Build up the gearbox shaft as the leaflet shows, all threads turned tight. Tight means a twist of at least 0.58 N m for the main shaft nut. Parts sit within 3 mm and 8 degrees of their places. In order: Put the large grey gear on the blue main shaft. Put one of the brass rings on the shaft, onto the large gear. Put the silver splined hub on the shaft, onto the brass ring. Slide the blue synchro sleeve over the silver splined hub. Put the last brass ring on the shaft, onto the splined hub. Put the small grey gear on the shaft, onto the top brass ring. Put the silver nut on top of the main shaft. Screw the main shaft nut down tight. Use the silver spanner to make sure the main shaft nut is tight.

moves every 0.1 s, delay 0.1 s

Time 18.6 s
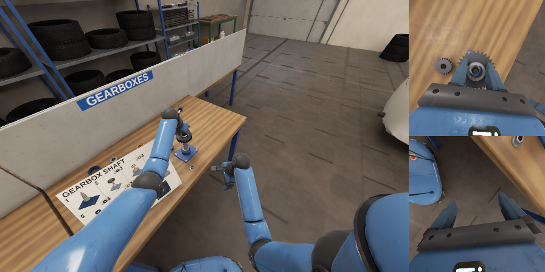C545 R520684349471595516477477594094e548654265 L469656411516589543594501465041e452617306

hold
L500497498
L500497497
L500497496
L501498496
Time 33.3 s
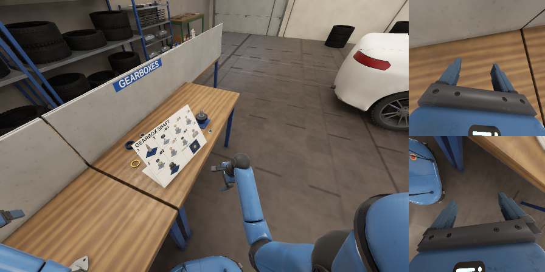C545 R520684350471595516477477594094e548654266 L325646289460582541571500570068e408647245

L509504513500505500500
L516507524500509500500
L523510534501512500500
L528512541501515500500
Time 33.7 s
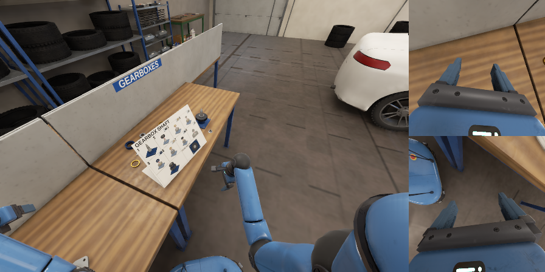C545 R520684350471594516477477594094e548654266 L330648297464582544578500563068e410648246

L530512544501517501500
L530513545501518501500
L531514545501518500500
L530514544501518500500
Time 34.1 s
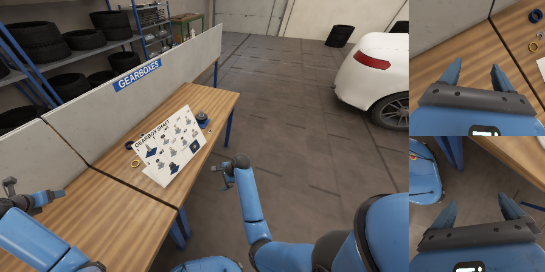C545 R520684350471594516477477594094e548654265 L341653314474581552590500544068e414649250

L530514544501519500500
L531514544501519500500
L531514543502518500500
L531514543502518500500
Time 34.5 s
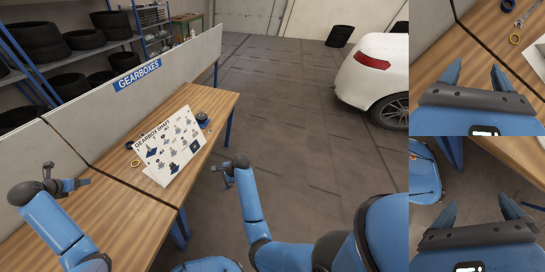C545 R520684350471594516477477594094e548654266 L355660334490581558599500516068e416648255

L530514543502518500500
L530515542501517500500
L530516542501517500500
L530516542501516499500
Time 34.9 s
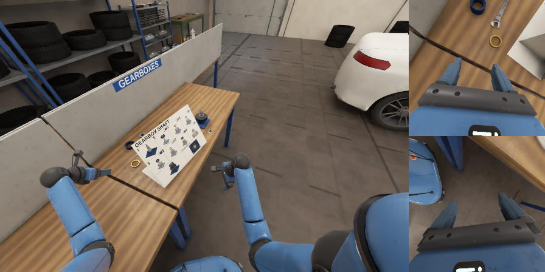C545 R520684350471594516477477594094e548654266 L370668356508580560599500486068e416646262

L529516542501515499500
L529518541502515500500
L528519540502514500500
L525520537501512500500
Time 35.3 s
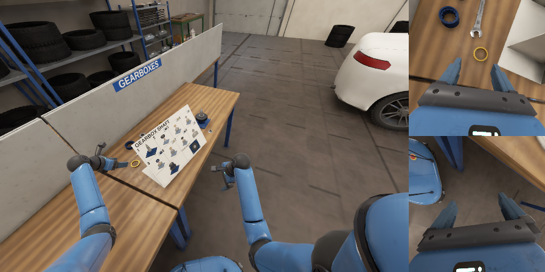C545 R520684350471594516477477594094e548654265 L382675372521579558594500465068e415641273

L521520531501509500500
L515517521501506500500
L507513510500503500500
L501506503500501500500
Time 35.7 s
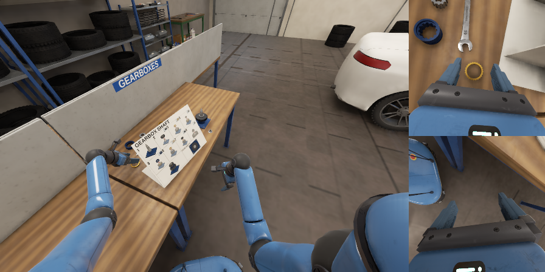C545 R520684350471594516477477594094e548654265 L392684386530578555587500451068e414634284

L500501500
hold
hold
hold
L500505500
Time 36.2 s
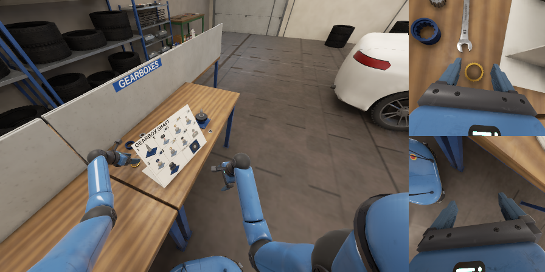C545 R520684350471594516477477594094e548654266 L392686386531578555587500451068e414633285

L499512500
L499518500
L499521499
L500516499
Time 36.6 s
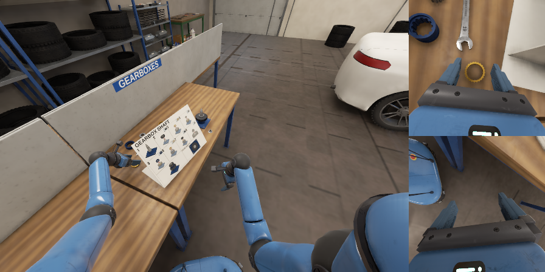C545 R520684350471594516477477594094e548654266 L392690387531578555587500451068e413632286

L500508500
hold
hold
hold
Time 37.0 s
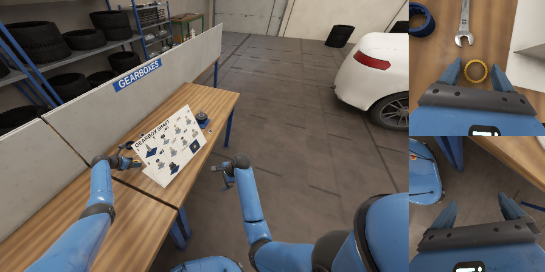C545 R520684350471594516477477594094e548654265 L392695386531578555587500451068e413631287

hold
L500500500500500500460
L500500500500500500460
L500500500500500500460
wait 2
L500499499500500500460
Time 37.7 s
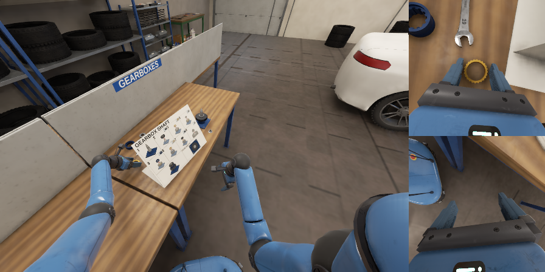C545 R520684350471594516477477594094e548654265 L392695386531578555587500451053e413631287

L500499499500500500490
L500500500500500500490
L500500500500500500490
hold
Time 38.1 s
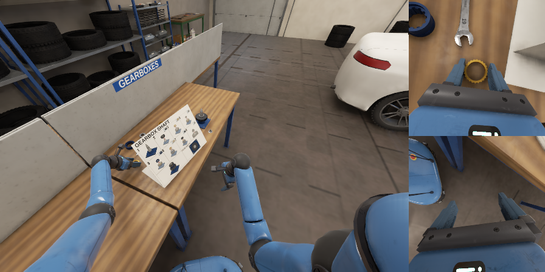C545 R520684350471594516477477594094e548654265 L392695386531578555587500451052e413631287

hold
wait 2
R503497501500502500500 L500494499
R506495503499505501500 L499487497
R511491506499509502500 L497478489500499500500
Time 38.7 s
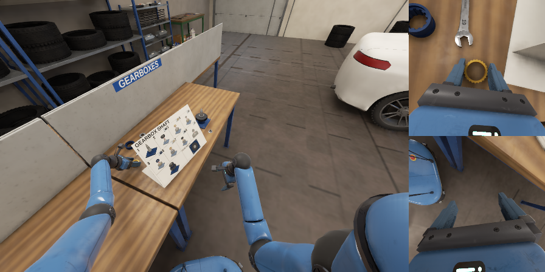C545 R521683350472594516479477595094e548654265 L392694386531578555587500451052e413631286

R516487509498512502500 L497471478500498500500
R518485510498515503500 L498465470500497500500
R519485510498516503500 L501462466500498499500
R519486510498516503500 L505462466500499499500
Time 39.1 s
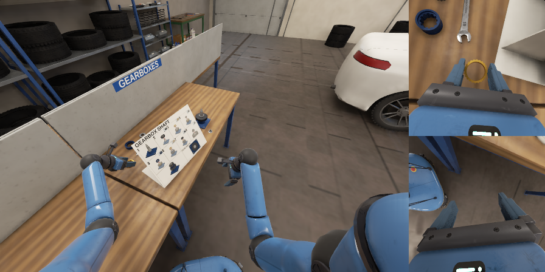C545 R528678354471594519499480598094e549654269 L391680376528578556589500454052e416639277

R518486510498517504500 L509462467
R517486510498517504500 L515461468
R516486510498517504500 L518462470500501500500
R516487510499517505500 L521465474500503500500
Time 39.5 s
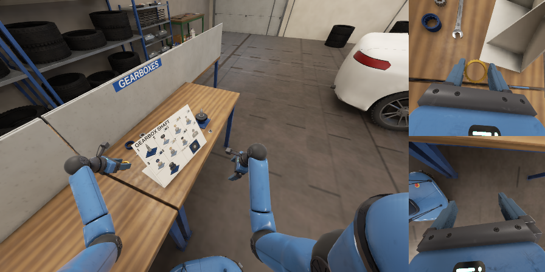C545 R536671359471593524525484595094e551653273 L396663361528578556589500455052e421646267

R516488509499517505500 L522469479
R517487510500517504500 L518479486499503499500
R517487510500516504468 L513490492499503499500
R516487510500516504500 L507496497
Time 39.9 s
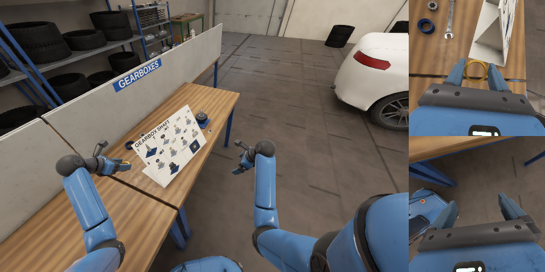C545 R543666363472591530550487585094e552652276 L404652353530578554587500451052e423648264

R516487510500517505500 L502499499
R516487510501517505500
R517487510502516504500
R518487510502516504500
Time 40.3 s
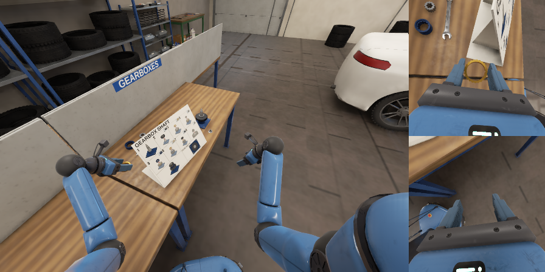C545 R550660368474589538571491570062e555651278 L405652352531578554587500451052e424648264

R518487510501517505500
R518486511502517504500
R520486512502517504500
R521485512502517504500
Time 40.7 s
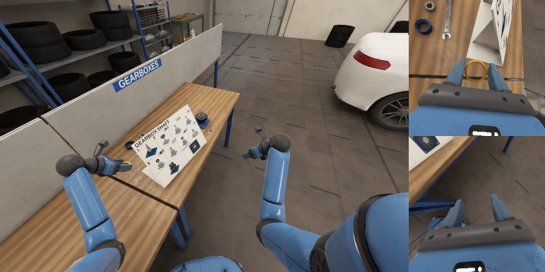C545 R558654373479586547587495549062e557650281 L405652353531578554587500451052e424648264

R521485512503516503500
R522485511503515503500
R521487511503514503500
R516491509502510502500
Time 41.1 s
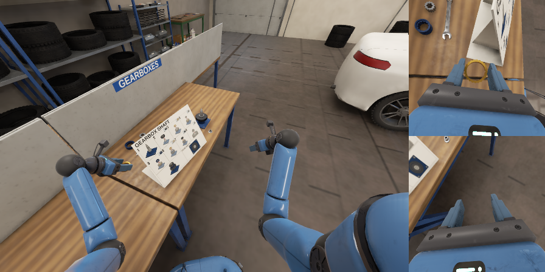C545 R568648378486583554597499526062e559648285 L405652353531578554587500451052e424648264

R510496505501506501500
R505499502
hold
R500499500
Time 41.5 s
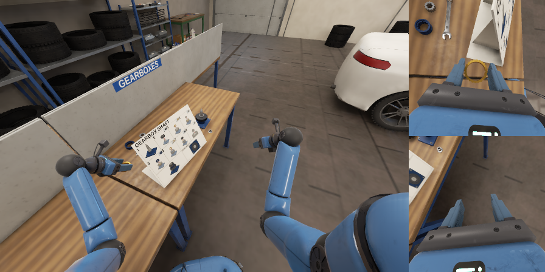C545 R572646380489582556598501518062e561647286 L405652353531578554587500451052e424648264

hold
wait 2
B500499501
B501496503
B502492507
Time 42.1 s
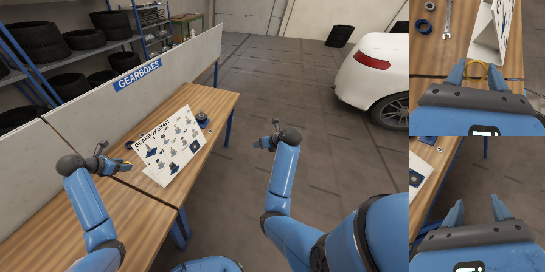C545 R572646380489582556598500518062e561647287 L405652353531578554587500451052e424648264

B503488510
B505484514
B506480517
B507476521
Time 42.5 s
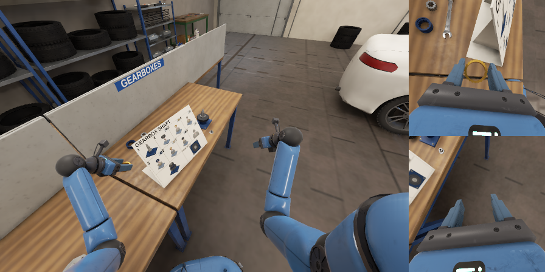C545 R572646380489582556598500518062e562647288 L405652353531578554587499451052e425648264

B508473524
B509469527
B510466530
B512462534
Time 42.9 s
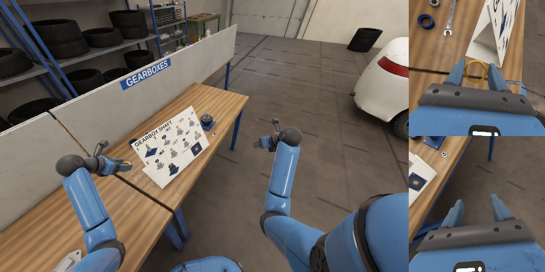C545 R572646380489582556598500518062e561647287 L405652353531578554587500451052e424648264

B513459536
B514455539
B515453542
B516450545
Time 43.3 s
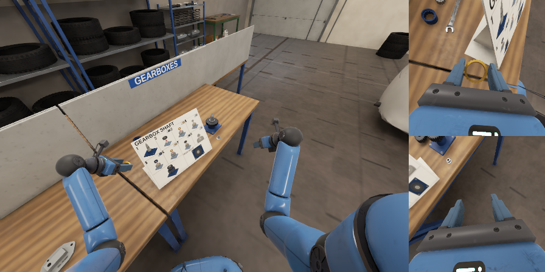C545 R572646380489582556598500518062e561647287 L405652353531578554587500451052e424648264

B516447547
B517444549
B519443551
B520441553
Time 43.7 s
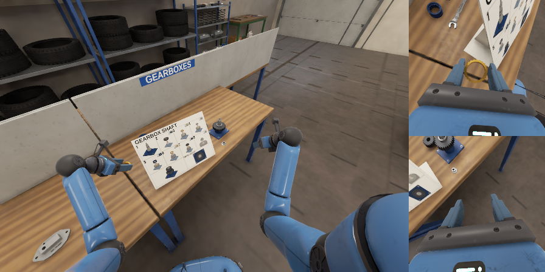C545 R572646380489582556598500518062e561647287 L405652353531578554587500451052e424648264

B520438555
B520436556
B521435558
B522433559
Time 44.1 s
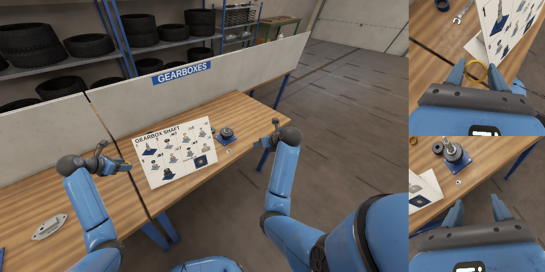C545 R572646380489582556598500518062e561647287 L405652353531578554587500451052e424648264

B523432560
B523431561
B523431562
B523430562
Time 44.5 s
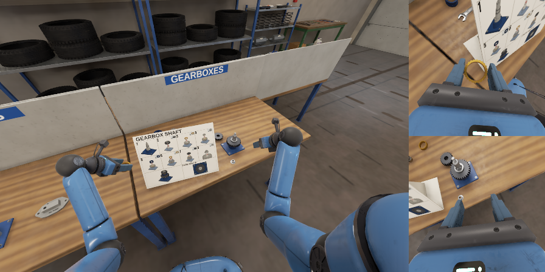C545 R572646380489582556598500518062e561647287 L405651353531578554587500451052e423648264

B523430562
B523430562
B523431562
B523431562
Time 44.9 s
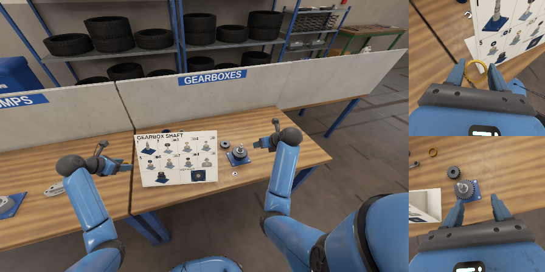C545 R572646380489582556598500518062e561647287 L405651353531578554587500451052e423648264

B523431561
B523432560
B522433559
B521435558
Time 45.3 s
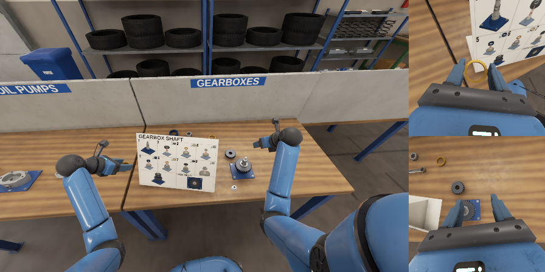C545 R572646380489582556598500518062e561647287 L405651353531578554587500451052e423648264

B521436557
B521437556
B520439554
B519442552
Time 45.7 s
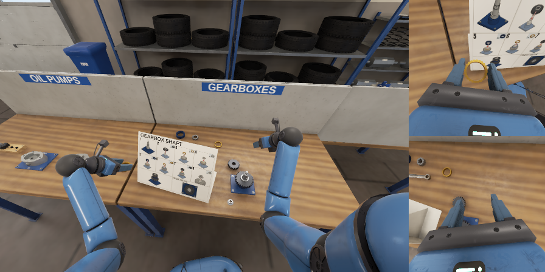C545 R572646380489582556598500518062e561647287 L405651353531578554587500451052e424648264

B518444550
B517446547
B515449545
B515452543
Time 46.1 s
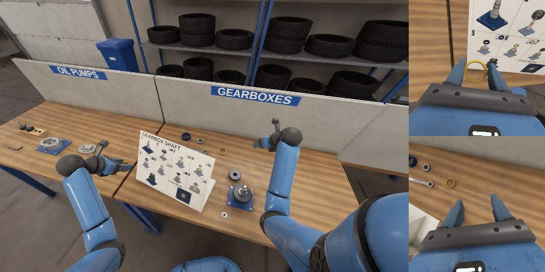C545 R572646380489582556598500518062e562647289 L405651353531578554587500451052e425648264

B514455540
B513457537
B512461534
B511465532
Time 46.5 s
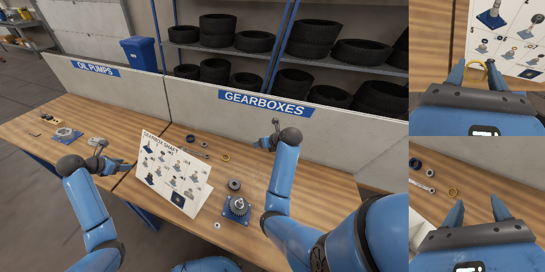C545 R572646380489582556598500518062e560647287 L405652353531578554587500451052e423648264

B509468529
B508471525
B507475521
B506479518
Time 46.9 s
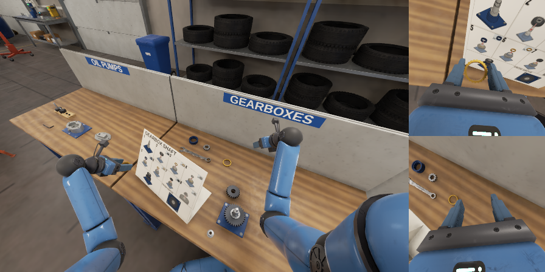C545 R572646380489582556598500518062e561647286 L405652352531578554587500451052e423648264

B505483515
B504487512
B502491508
B501495504
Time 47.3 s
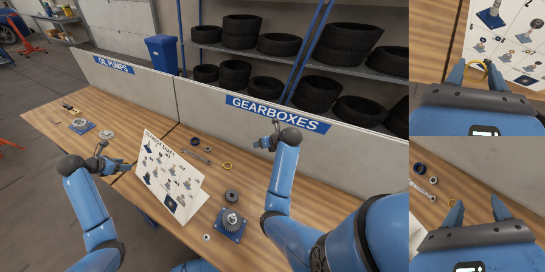C545 R572646380489582556598501518062e560647286 L405651352531578554587500451052e423648263

hold
hold
hold
hold
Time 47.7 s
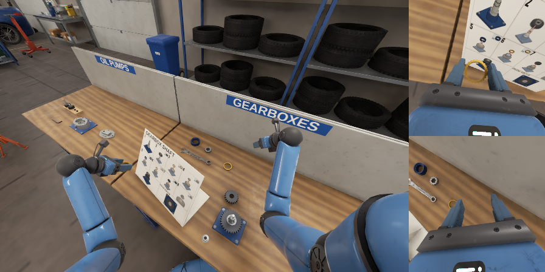C545 R572646380489582556598500518062e560647287 L405652353531578554587500451052e423648264

hold
hold
L501495499
L502490497
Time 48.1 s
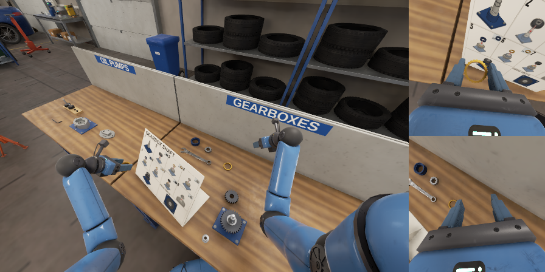C545 R572646380489582556598500518062e561647287 L405652353531578554587500451052e424648264

L510489490500501500500
L519491482500502500500
L529495473500504500500
L536498467500505500500
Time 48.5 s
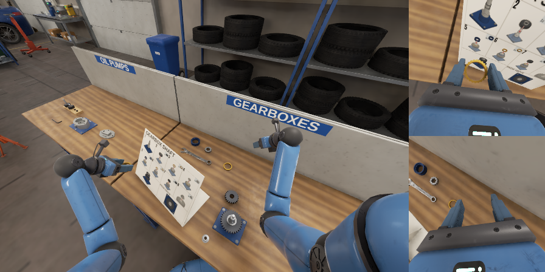C545 R572646380489582556598500518062e561647286 L410648348532578554586500450052e426649262

L540500466500506499500
L542502467500508499500
L542504469500509500500
L543505470500509500500
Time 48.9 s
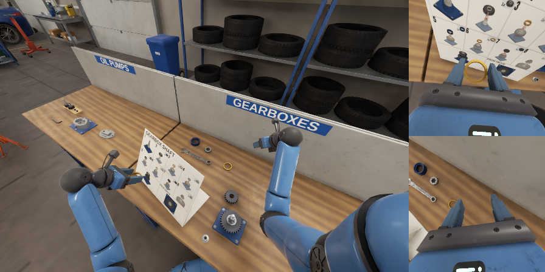C545 R572646380489582556598500518062e561647287 L426648334536578551581500442052e434653250

L544505470500510499500
L545505471500512499500
L546505472500513499500
L547505473500514500500
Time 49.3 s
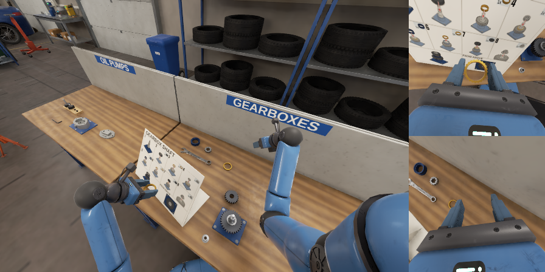C545 R572646380489582556598500518062e561647287 L446650321544578545572500430052e442655237

L547505475500515500500
L548505477500516499500
L549505478500517499500
L549505479500517500500
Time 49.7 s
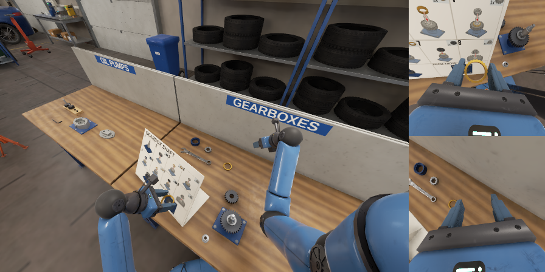C545 R572646380489582556598500518062e561647287 L464652311551578536557500418052e444655227

L549505481500517500500
L550505483500517499500
L551505486500516499500
L552505489500515499500
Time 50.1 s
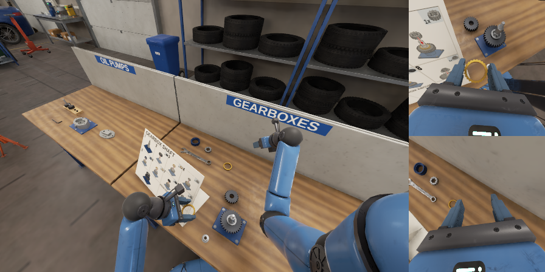C545 R572646380489582556598500518062e561647287 L488655301559578520531501405052e442655225

L552504492500513499500
L552503495500511500500
L552503499500510500500
L550503503500508499500
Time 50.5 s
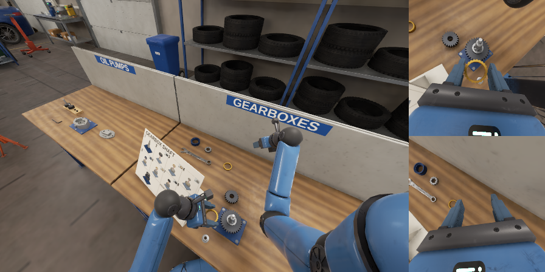C545 R572646380489582556598500518062e561647287 L511657297562578508512500401052e444655234

L542503506500506499500
L532503507
L519506505500501500500
L508511502500501500500
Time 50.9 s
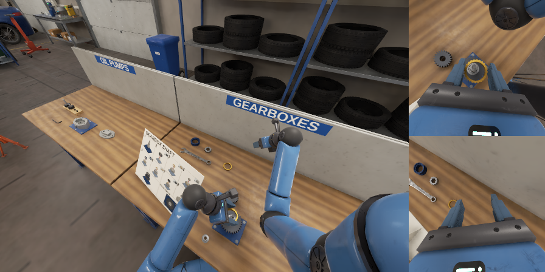C545 R572646380489582556598500518062e560647287 L528658298562578502503500400052e451655243

L502516501
L500521501
L499523500
L500523500
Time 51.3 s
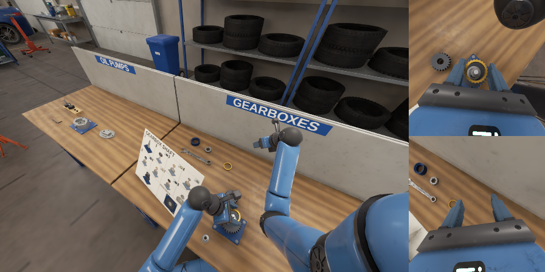C545 R572646380489582556598500518062e561647287 L532665300562578501502500400052e451655242

L500519500
L500514500
L500507500
hold
